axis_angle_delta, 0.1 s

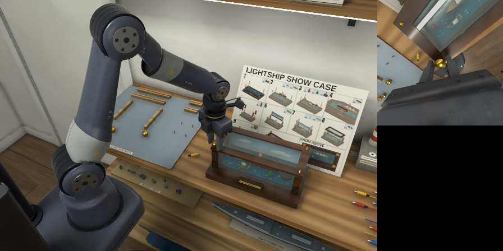R 420 -217 140, 0 0 -100, -41 -91 0, 33. Base. Camera -258 -539 877, 64 40 -66, 48 -88 -6

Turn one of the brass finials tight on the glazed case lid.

position: 0.1 0.0 0.0; rotation: 0.00 0.00 1.00 28.5
base: 0.0 0.0 0.0
